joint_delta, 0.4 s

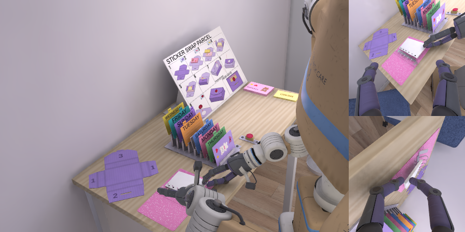R joints -11 8 -53 93 45 -21 -19, 357 -112 30, 84 9 -53, 45 45 78, 9, tips 0 -13 145, 0 13 146. L joints 26 21 -38 91 -53 -21 108, 406 18 121, 27 -75 -60, -96 -18 -21, 126, tips 0 75 146, 0 -74 147. Torso joints 609. Base. Camera 293 706 820, 15 -83 -54, -99 -11 -10

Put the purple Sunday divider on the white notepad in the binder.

R465548491587510465456494t500503499i500493498 B500500500
